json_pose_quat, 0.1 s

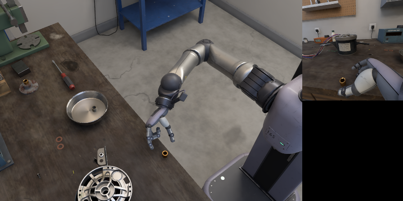R 445 -209 922, 18 77 -62, 97 -23 0, 41, tips 12 3 106, 12 76 105, 5 37 62, -8 33 55. Camera 736 167 1723, -35 -52 -77, -81 58 -2
{"arm": {"position": [0.445, -0.209, 0.922], "rotation": [0.271, -0.706, -0.556, -0.344], "gripper": 0.041, "thumb": [0.012, 0.003, 0.106], "index": [0.012, 0.076, 0.105], "middle": [0.005, 0.037, 0.062], "ring": [-0.008, 0.033, 0.055]}}

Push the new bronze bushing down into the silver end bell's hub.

{"arm": {"position": [0.450, -0.193, 0.904], "rotation": [0.271, -0.706, -0.556, -0.345], "gripper": 0.032, "thumb": [0.012, 0.009, 0.105], "index": [0.012, 0.064, 0.105], "middle": [0.005, 0.037, 0.063], "ring": [-0.008, 0.033, 0.056]}}
